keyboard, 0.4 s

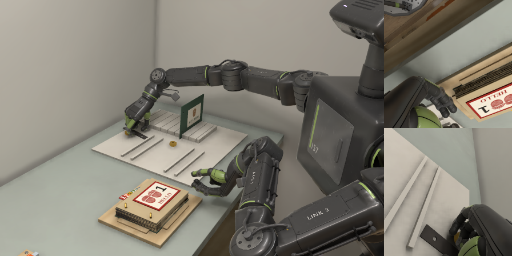R -160 667 1343, -9 99 8, -66 0 -75, 19, tips 17 23 106, 17 71 108, 6 43 74, -10 40 66, -21 39 60. L 52 594 937, -89 15 42, -21 -98 -8, 15, tips 15 -32 125, 24 -61 126, 7 -62 126, -10 -39 65, -21 -39 60. Base. Camera 1528, 3 42 90, 100 -7 0

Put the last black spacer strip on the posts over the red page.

R> d1 f4 L> d4 r4 s29 i1 q1 j8 ring 0 -1 1
